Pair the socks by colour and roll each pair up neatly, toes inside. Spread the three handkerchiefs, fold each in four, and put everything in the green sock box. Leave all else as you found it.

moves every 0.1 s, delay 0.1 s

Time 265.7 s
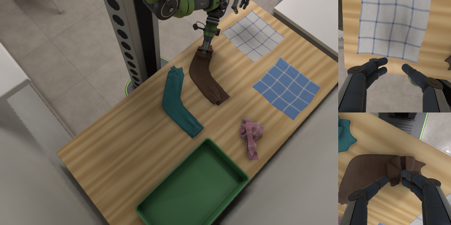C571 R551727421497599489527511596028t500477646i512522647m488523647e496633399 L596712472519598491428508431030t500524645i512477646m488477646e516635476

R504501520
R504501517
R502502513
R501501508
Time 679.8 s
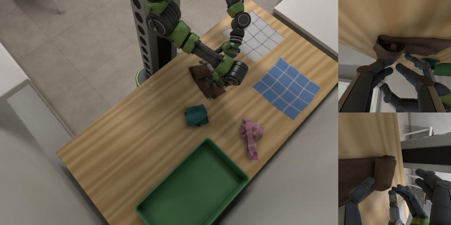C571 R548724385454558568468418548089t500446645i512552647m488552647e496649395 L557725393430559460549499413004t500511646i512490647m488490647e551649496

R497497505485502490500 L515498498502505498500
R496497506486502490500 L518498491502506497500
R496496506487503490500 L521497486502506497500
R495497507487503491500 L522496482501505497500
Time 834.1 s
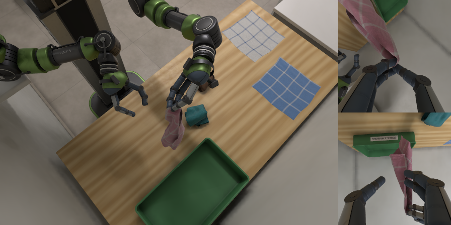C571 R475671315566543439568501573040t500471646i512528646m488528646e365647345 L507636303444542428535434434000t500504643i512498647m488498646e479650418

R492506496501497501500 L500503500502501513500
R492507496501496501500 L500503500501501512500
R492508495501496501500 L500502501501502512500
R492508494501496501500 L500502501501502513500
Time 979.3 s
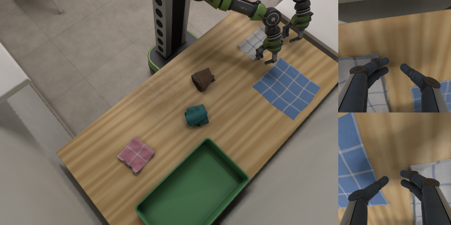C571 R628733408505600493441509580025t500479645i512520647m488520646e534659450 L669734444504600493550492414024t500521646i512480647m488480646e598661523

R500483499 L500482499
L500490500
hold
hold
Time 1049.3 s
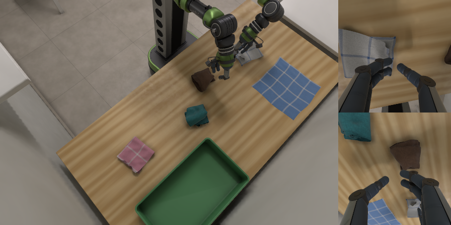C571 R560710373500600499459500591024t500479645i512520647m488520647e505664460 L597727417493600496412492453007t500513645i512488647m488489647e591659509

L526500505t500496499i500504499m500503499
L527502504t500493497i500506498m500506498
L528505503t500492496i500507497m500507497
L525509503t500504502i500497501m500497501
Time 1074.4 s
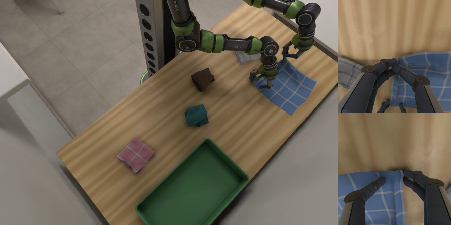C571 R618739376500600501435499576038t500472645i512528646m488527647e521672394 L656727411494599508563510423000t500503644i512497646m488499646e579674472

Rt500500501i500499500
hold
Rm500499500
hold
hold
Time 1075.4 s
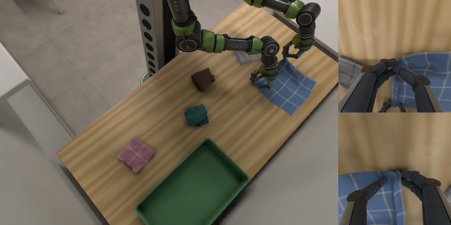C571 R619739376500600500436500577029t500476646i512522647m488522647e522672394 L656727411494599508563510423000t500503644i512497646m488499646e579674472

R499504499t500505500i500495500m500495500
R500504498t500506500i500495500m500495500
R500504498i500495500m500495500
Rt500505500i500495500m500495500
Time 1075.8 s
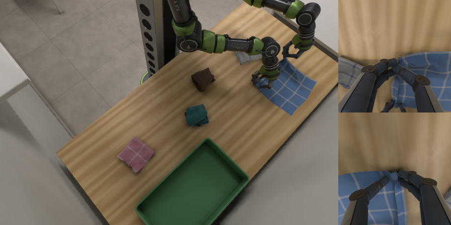C571 R620739375500600500435500576019t500480646i512516647m488516647e523672394 L656727411494599508563510423000t500503644i512497646m488499646e579674472

R499504499t500505500i500495500m500495500
R499504499t500505500i500495500m500494500
R500504498502500502500t500505500i500495500m500494500
R500504498t500505500i500495500m500494500
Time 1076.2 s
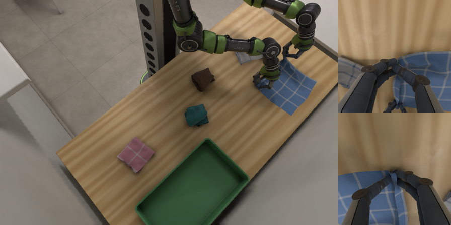C571 R620739374500600500435499576007t500485646i512509647m488509647e524671393 L656727411494599508563510423000t500503644i512497646m488499646e579674472

R500504498t500505500i500495500m500494500
R499504499t500505500i500495500m500494500
R499505499502500502500t500505500i500494500m500494500
R499505499t500505500i500494500
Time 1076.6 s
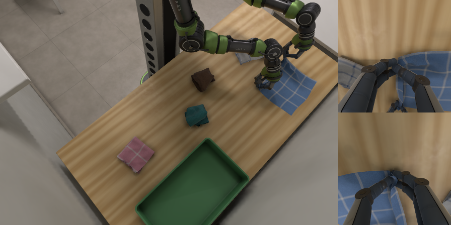C571 R621739373499600502435498576000t500489646i512505647m488504647e525671393 L656727411494599508563510423000t500503644i512497646m488499646e579674472

R499504499t500506500m500496499
Rt500506497i500494497m500493497
Rt500516492i500486493m500485493
Rt500524486i500478488m500478488
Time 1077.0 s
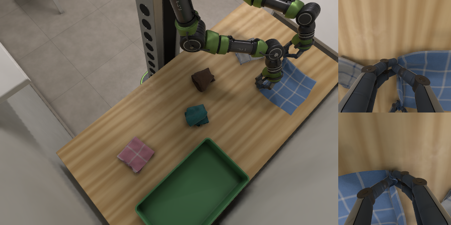C571 R622739373497600503435496576000t500491646i512504648m488504648e526671393 L656727411494599508563510423000t500503644i512497646m488499646e579674472

Rt500526484i500477487m500476487
Rt500526485i500478488
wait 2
R498502499
R498499499501501501500
R498495499
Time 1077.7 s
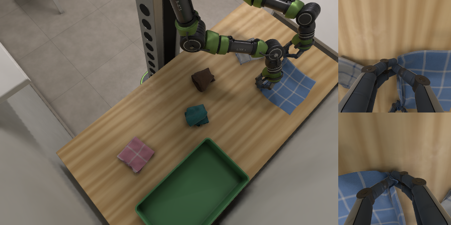C571 R621739373497600503435496576000t500492645i512502647m488504647e526671393 L656727411494599508563510423000t500503644i512497646m488499646e579674472

R498490500501501502500
R499486500501500502500
R498484500502500502500
R498484500
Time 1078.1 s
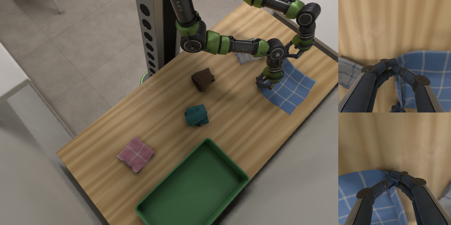C571 R621736373495600505436493576000t500492645i512502647m488503648e527670392 L656727411494599508563510423000t500503644i512497646m488499646e579674472

R497485501502500501500
R496486501501500501500
R495487501502500502500
R496488501
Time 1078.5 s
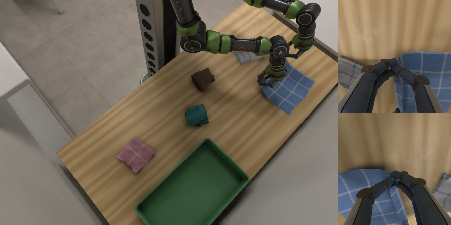C571 R620731373494600507436491576000t500492645i512502647m488503648e526670392 L656727411494599508563510423000t500503644i512497646m488499646e579674472

R496491501
R498494500
hold
hold
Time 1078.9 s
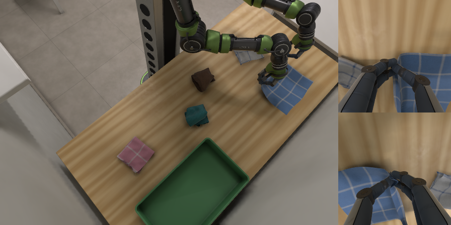C571 R620728373493599508436489576000t500492645i512502647m488503648e526671392 L656727411494599508563510423000t500503644i512497646m488499646e579674472

R499499500
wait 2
R496499503 L497499503
R494499505 L495499505
R491499508 L491498508
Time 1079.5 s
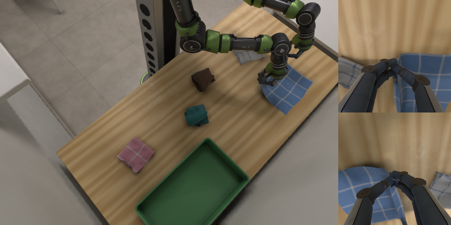C571 R619728373493599508436489576000t500492645i512502647m488503648e526671392 L656727411494599508563510423000t500503644i512497646m488499646e579674472

R489499510 L489497510500501500500
R487498511 L488496511
R486498511 L489495511
R487496511 L489494510500501501500
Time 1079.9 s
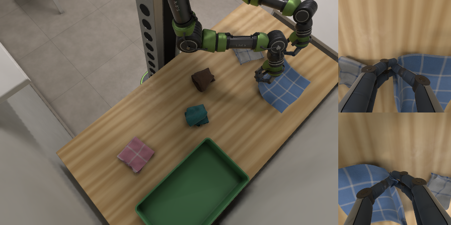C571 R616728377493599508436490576000t500492645i512502647m488503648e523672393 L653726415494599508562510423000t500503644i512497646m488499646e576674475

R488496510501500500500 L490493510
R490494509 L490491509501502501500
R491492508502500501500 L491489509502501501500
R491490508 L492487507502501501500
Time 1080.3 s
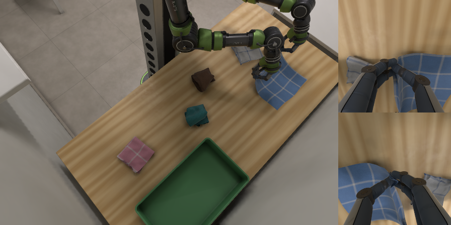C571 R612726381493599509436489576000t500492645i512502647m488503648e518673394 L649724418493599509561512422000t500503644i512497646m488499646e572675477

R492488506502500502500 L493486507502501501500
R494488505 L494487505
R496490503 L496489504501501501500
R497494502 L497493502
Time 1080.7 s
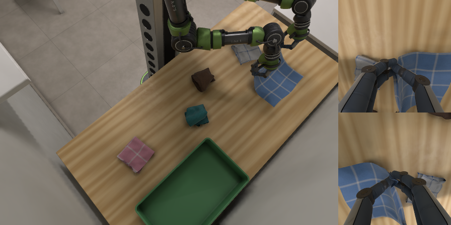C571 R610722382491599510436486576000t500492645i512502647m488503648e518673394 L647719420492599511560514421000t500503644i512497646m488499646e572675478

R498497501
hold
hold
R497499501 L498499502
R495499503 L495499503
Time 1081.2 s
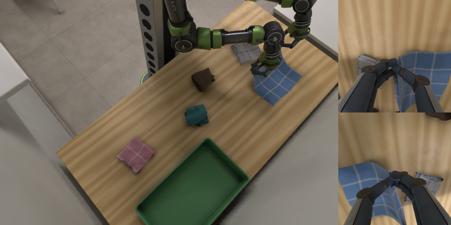C571 R610722383491599511436486576000t500492645i512502647m488503648e517673394 L647719420491599511560514421000t500503644i512497646m488499646e572675478

R491500505 L492499506
R488500507 L489499507
R486500508 L487499509
R485500509 L486500509
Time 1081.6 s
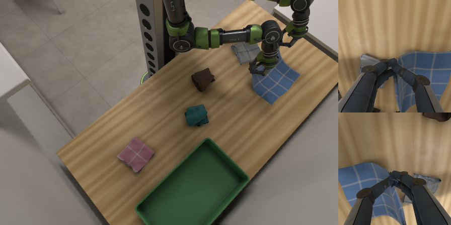C571 R606722385491599511436486576000t500492645i512502647m488503648e514674395 L644718423491599511560514421000t500503644i512497646m488499646e569675480

R486500509 L486500510
R486500509 L487499509
R489500508 L489500508
R491499506 L492499506
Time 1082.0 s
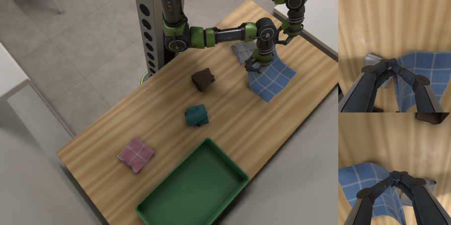C571 R602722388491599511436486576000t500492645i512502647m488503648e510674395 L640718426492599511560514421000t500503644i512497646m488499646e565675483

L495500504
hold
hold
L499499500
hold
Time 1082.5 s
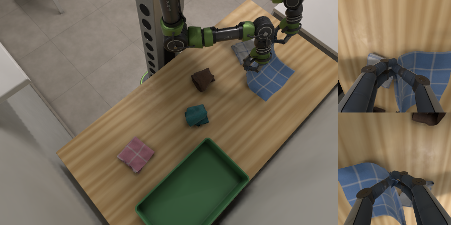C571 R601722389491599511436486576000t500492645i512502647m488503648e509674395 L639719427491599511560514421000t500503644i512497646m488499646e563675484

hold
R501500497 L501499497
R504500493501500501500 L505499494501500500500
R508500489502499501500 L509499488502500501500
R510500485502499502500 L512499485
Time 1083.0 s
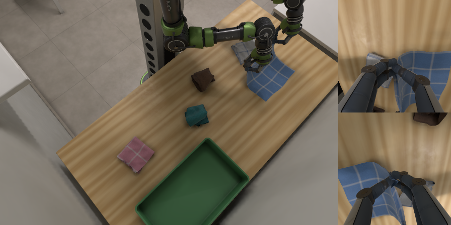C571 R602722387490599511436485575000t500492645i512502647m488503648e511674395 L640718425491599512560515421000t500503644i512497646m488499646e566675482

R512500484503499502500 L514499482503499502500
R513499483503499502500 L515499481503499502500
R512499483503499503500 L516499480504500503500
R512499483503500503500 L516500479504500503500
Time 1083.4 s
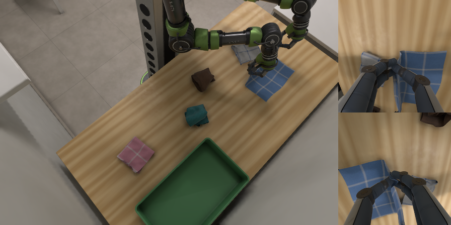C571 R606722382488598515435481574000t500492645i512502647m488503648e515673394 L645718419489598515560519422000t500503644i512497646m488499646e572675478

R512501483504500504500 L517502479505500503500
R513503482505500504500 L516504480505500503500
R513505482505500504500 L516507481505500504500
R513507483505500504500 L515509482505500504500
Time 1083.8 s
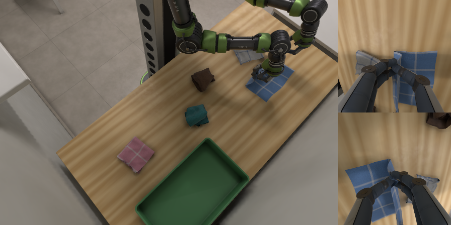C571 R611723375482596520436473572000t500492645i512502647m488503648e525671391 L651720411484596521559527424000t500502644i512496647m488499646e583672468

R512509484505500504500 L515512483505500504500
R512511486505500505500 L514515484506500504500
R511513487505500505500 L513517485506500504500
R511514488505500505500 L513518486506500504500
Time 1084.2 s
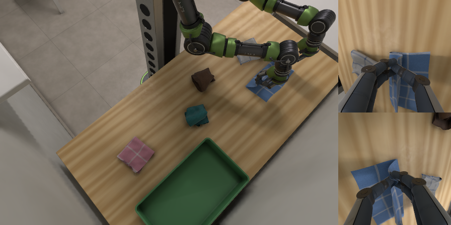C571 R615726371478594525438466571000t500492645i512502647m488503648e531669388 L655724406479594527557534425000t500502643i512496647m488499646e590670462

R510515488506500505500 L513518486505500504500
R510515488506500505500 L513518487506500504500
R510515489506501505500 L512518487506500505500
R509514489505500504500 L510517489506500505500
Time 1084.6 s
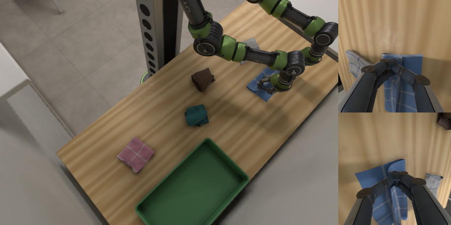C571 R619732366471590533441456568000t500492645i512501647m488503648e542663383 L661732401474590535555544429000t500502643i512496647m488499646e601663451

R507513491505500504500 L508514491505500504500
R505510494504500503500 L506511494504500503500
L503506496
R500502499
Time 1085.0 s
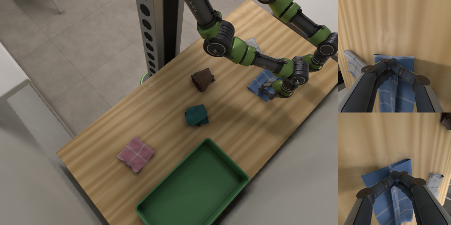C571 R622736364467587538443450565000t500492645i512501647m488503648e549658379 L663736398469586540553550431000t500502643i512496647m488499646e608656444

hold
hold
R499499500
hold
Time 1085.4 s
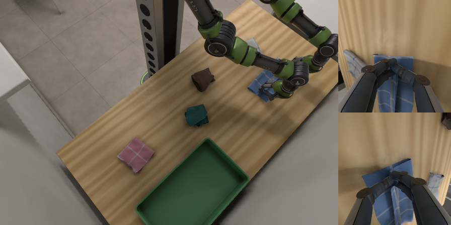C571 R622736364467587538443450565000t500492645i512501647m488503648e549658379 L663736398470587540553550431000t500502643i512496647m488499646e608656444

R500499499498500498500t500522488i500483490m500480489 L500500500498500498500t500483489i500516491m500513492
R501499497494500495500t500509495i500497496m500495495 L502500498494500495500t500496496i500503496m500500497
R501499496491500492500t500493499i500512499m500511498 L502500497490501492500t500513501i500489499m500487500
R501498497488500490500t500487501i500516500m500516499 L501499497487501490500t500519503i500486500m500486501
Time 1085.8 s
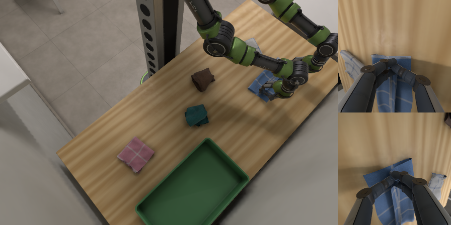C571 R622737363471590533441456568000t500492644i512504646m488506646e547660381 L664737397473590535555544429000t500504642i512495645m488496645e606659447

R501498498488500489500t500484502i500519501m500517500 L500499498487500490500i500485502m500484502
R501499498488500489500t500491501i500511501m500510501 L501498498487500490500
R501500498488500489500t500497500m500503500 L501499498487500490500
R502500498488500489500i500501500 L502500498487500490500m500498500
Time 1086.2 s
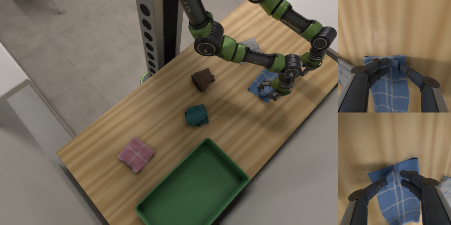C571 R623736362483597520436474573025t500478645i512520647m488520646e539665385 L665736396485597520558526423023t500521646i512481647m488481647e598665454

R501500498488500489500 L501501498487500490500
R501501498488500489500i500499500 L501500498487500490500
R500501499488500489500 L500500498487500490500
R500500499488500489500 L500500500487500490500
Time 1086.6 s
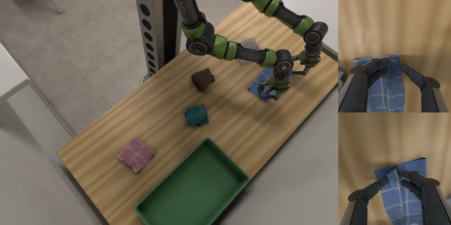C571 R624737360495600505434493575025t500478645i512520647m488520646e531669388 L666737395496600505560507420024t500521646i512480647m488480647e591669461

R501500499489499491500 L501500499489500491500
R503499496491500493500 L503499497491500493500
R505499494494500495500 L506499494494500495500
R506499492 L507500492
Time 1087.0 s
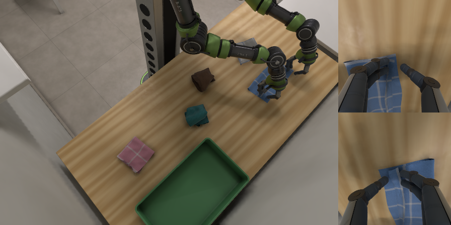C571 R625737359505600494434507575025t500478645i512520647m488520646e527670390 L667737394505600494560492421024t500521646i512480647m488480647e587671465

R507500492 L507500492
R507499491 L507499492
R507499492 L507499492
R507499492 L507498492
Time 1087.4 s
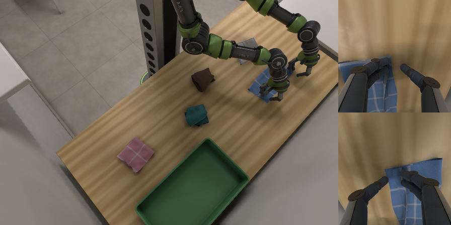C571 R628737356506600493434509575025t500478645i512520647m488520646e529669389 L670737391506600493560491421024t500521646i512480647m488480647e589670463

R506499492 L507499492
R506500491 L507499492
R507499491 L507499492
R507499492 L507499492
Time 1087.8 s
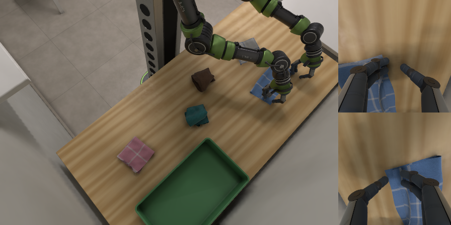C571 R630737353506600493434509575025t500478645i512520647m488520646e532668388 L672737388506600493560491421024t500521646i512480647m488480647e592669461

R507499492 L507499492
R507499492 L507498492
R506499492 L507499493
R506499492 L507498492
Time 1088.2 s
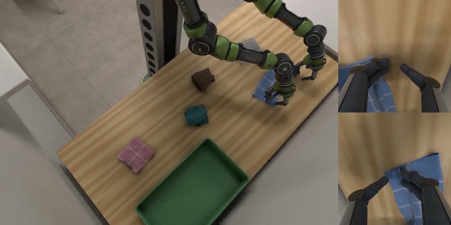C571 R633737351506600493434509575025t500478645i512520647m488520646e535667387 L675737385506600493560491421024t500521646i512480647m488480647e595667458

R506497492 L507498492
R507495492 L507495492
R505491493 L506490493
R505485494 L504485495
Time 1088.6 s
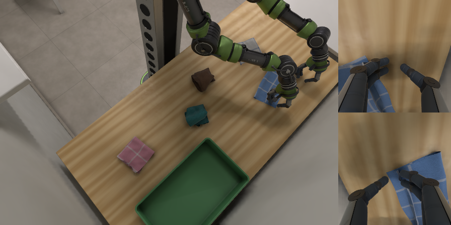C571 R635736348505600493434509575025t500478645i512520647m488520646e538665385 L678736383506600493560491421024t500521646i512480647m488480647e598665455

R503479495 L503479496
R502475497 L502475497
R500479498 L501478498
R500487499 L500486499
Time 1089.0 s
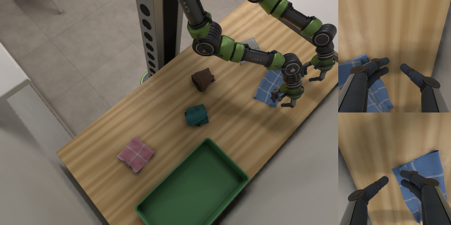C571 R637730346506600493434509575025t500478645i512520647m488520646e539665385 L679730381506600493560491421024t500521646i512480647m488480647e599665454

hold
hold
hold
hold
hold
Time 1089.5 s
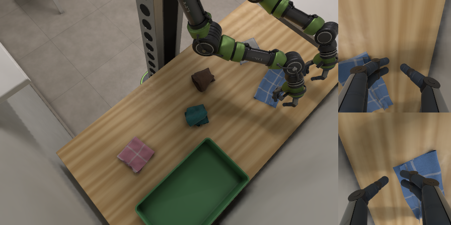C571 R637728346506600493434509575025t500478645i512520647m488520646e539665385 L679727381506600493560491421024t500521646i512480647m488480647e599665454

R497498503500499500500t500504500i500496500m500497500 L495499503t500495500i500505500m500504500
R496498505501498500500i500495500m500496500 L490499506501500500500t500494500m500505500
R494498509501496500500t500505500i500495500m500496500 L484499511501500501500t500494500i500506500m500505500
R492498512501495500500t500505500i500495500m500496500 L480498514501501501500t500494500i500506500m500505500
R490499514500494501500t500505500i500495500m500496500 L476499516501501501500i500505500m500505500
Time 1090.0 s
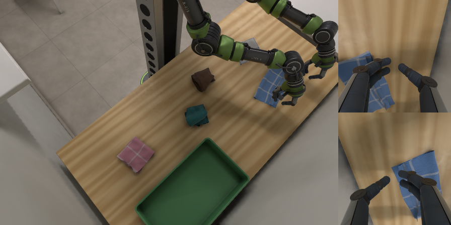C571 R636727348506600494432508573016t500483645i512515647m488516646e537666385 L676727383505600493560492421013t500515646i512485647m488485647e595667457

R489499516501494501500t500505500i500496500m500496500 L474499517501501501500t500499500i500501500m500501500
R489500517501493501500i500497500m500496500 L472499519t500495498i500504499m500504499
R488501519501493500500t500502499i500498499m500499500 L472500520t500499500i500502500m500502500
R487502520500493500500t500507497i500494497m500495498 L470502521m500502500
